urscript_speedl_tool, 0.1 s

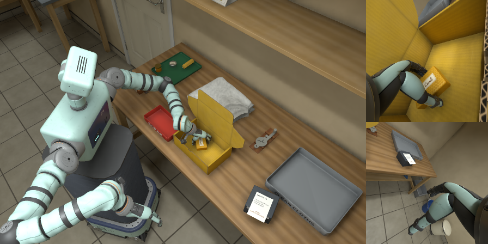R -172 984 347, 0 100 0, 97 1 -26, 81, tips 13 -10 103, 18 89 104, 3 90 105. L 41 1248 840, 0 100 0, -99 0 -11, 69, tips 13 2 104, 18 -80 105, 3 -80 105. Base. Camera 1269, -3 78 62, 100 4 0

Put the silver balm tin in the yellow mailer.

speedl(in_tool([0.000, 0.000, 0.000, 0.00, 0.00, 0.00]), a=5) # right
rq_move(0) # right
set_thumb([0.000, 0.000, 0.000]) # right
set_index([0.000, 0.000, 0.000]) # right
set_middle([0.000, 0.000, 0.000]) # right
speedl(in_tool([-0.003, -0.003, -0.077, 0.00, 0.00, 0.00]), a=5) # left
rq_move(34) # left
set_thumb([0.000, 0.000, 0.000]) # left
set_index([0.000, 0.000, 0.000]) # left
set_middle([0.000, 0.000, 0.000]) # left
set_base([0.000, 0.000, 0.00])
